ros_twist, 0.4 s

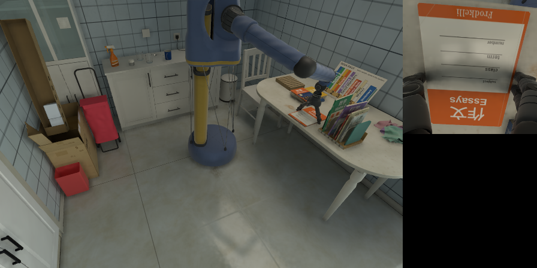R 750 -349 762, 0 0 -100, -47 88 0, 152, tips 0 -104 170, 15 103 171, -15 103 171. Base. Camera -90 -1807 1754, -2 77 -64, 100 3 1

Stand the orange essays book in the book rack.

twist: {linear: {x: -0.030, y: -0.004, z: 0.002}, angular: {x: 0.00, y: -0.01, z: 0.05}}
gripper: {position: 0.152}
thumb: {thumb_x: 0.000, thumb_y: -0.003, thumb_z: -0.003}
index: {index_x: 0.000, index_y: 0.001, index_z: -0.003}
middle: {middle_x: 0.000, middle_y: 0.002, middle_z: -0.002}
cmd_vel: {linear: {x: 0.000, y: 0.000}, angular: {z: 0.000}}
